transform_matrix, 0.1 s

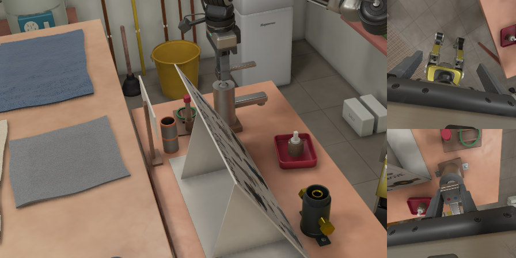R 299 -526 169, 0 0 -100, -72 -69 0, 32. L 278 17 364, 0 0 -100, 0 -100 0, 110. Base. Camera 1319 50 855, -67 -45 -59, -51 86 -8
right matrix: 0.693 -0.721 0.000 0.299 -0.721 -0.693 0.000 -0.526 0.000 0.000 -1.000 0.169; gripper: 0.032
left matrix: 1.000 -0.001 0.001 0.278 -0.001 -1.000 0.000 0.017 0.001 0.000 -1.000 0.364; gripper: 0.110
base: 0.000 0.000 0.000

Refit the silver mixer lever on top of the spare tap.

right matrix: 0.694 -0.720 0.000 0.298 -0.720 -0.694 0.001 -0.526 0.000 -0.001 -1.000 0.165; gripper: 0.022
